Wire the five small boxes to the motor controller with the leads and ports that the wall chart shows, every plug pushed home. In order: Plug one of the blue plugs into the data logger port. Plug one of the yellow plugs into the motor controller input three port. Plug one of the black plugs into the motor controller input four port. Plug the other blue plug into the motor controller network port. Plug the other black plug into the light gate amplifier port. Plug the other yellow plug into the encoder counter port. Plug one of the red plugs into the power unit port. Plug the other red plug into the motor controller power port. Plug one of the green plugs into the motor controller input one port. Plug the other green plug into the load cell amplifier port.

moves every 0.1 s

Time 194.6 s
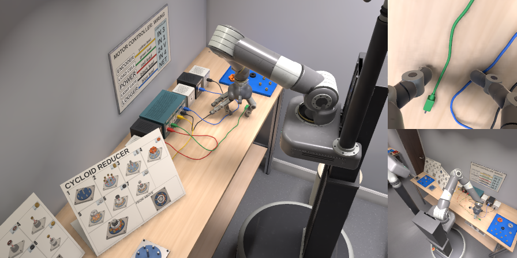C543 R553832638500600500401500514059t500456676i530625657m500538678r470624657e529695571

R495501500t500508499i500498501m500492499r500498502
R494501500t500518498i500495504m500481496r500494505
R494501500t500524496i500493506m500472493r500493506
R495501501t500519496i500492506r500492506
R495500501t500494502i500504496m500514504r500505496
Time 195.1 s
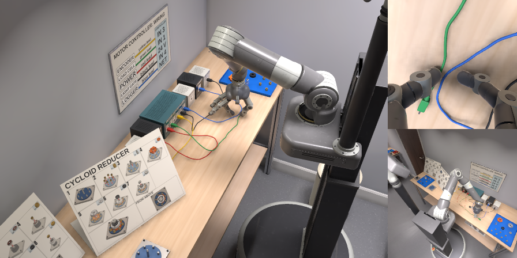C543 R550833638500600499401500514016t500474673i530618663m500514672r470618662e529695571

R495500501
R496498500t500498503i500508494m500507505
R499491500t500502501m500498501
R501483501
R505480504t500504500m500496500
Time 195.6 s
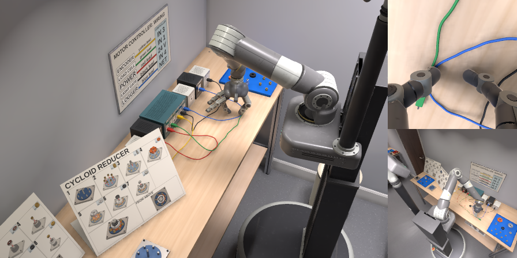C543 R548829639500600500401500514032t500471675i530625657m500526678r470624657e530692569

R510483509t500504500
R514488512t500501500m500500501
R516492514t500506499i500498502m500490497r500497502
R515493513t500502500i500499500m500499500r500500499
R513494511t500504499i500499501m500493498r500499501
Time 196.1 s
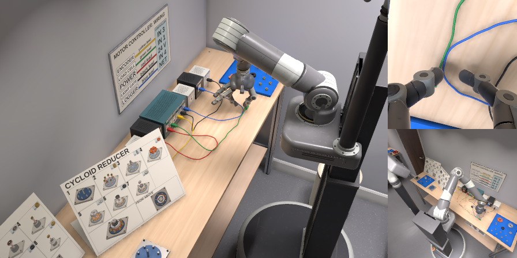C543 R555823644500600499401500514022t500475675i530624657m500520677r470623658e533689574

R508497506t500500501i500501499m500504501r500502498
Ri500504496
R500500500i500503497
hold
R501500501500501500500i500502498
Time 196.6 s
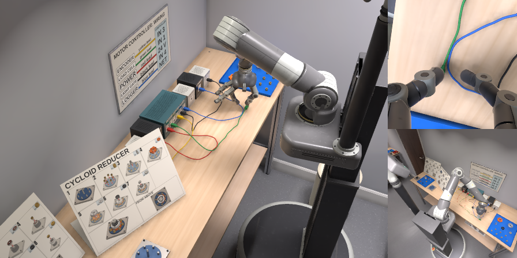C543 R558821646500600499401500514023t500475676i530622659m500522678r470624657e533689575

R503503504500505500500t500504499i500502498m500495499r500499501
R505507508500510500500t500502500m500498501r500501500
R508509513500514500500t500504499m500496499r500499501
R510511515500516500500t500500501i500505496m500501500r500501500e498513517
R509513514500516500500t500499500m500501500
